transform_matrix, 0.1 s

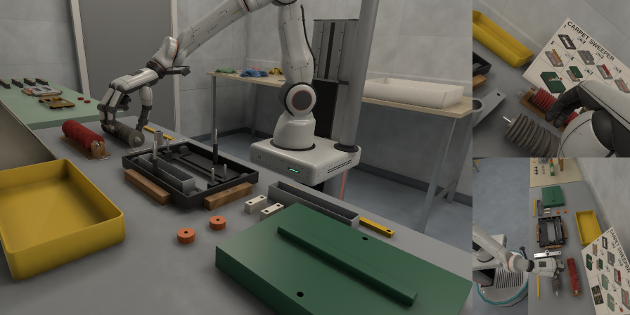R 599 -247 871, 25 0 -97, 97 0 25, 67, tips 22 22 177, 34 110 178, 9 110 178, -14 57 91, -30 55 84. Camera 1016 686 1145, -65 -67 -35, -73 68 4
matrix: 0.000 0.969 0.248 0.599 1.000 0.000 0.002 -0.247 0.002 0.248 -0.969 0.871; gripper: 0.067; thumb: 0.022 0.022 0.177; index: 0.034 0.110 0.178; middle: 0.009 0.110 0.178; ring: -0.014 0.057 0.091; little: -0.030 0.055 0.084

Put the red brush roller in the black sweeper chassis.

matrix: -0.001 0.972 0.235 0.608 1.000 0.001 0.000 -0.247 -0.001 0.235 -0.972 0.908; thumb: 0.021 0.022 0.177; middle: 0.009 0.111 0.178; ring: -0.014 0.057 0.094; little: -0.030 0.056 0.084
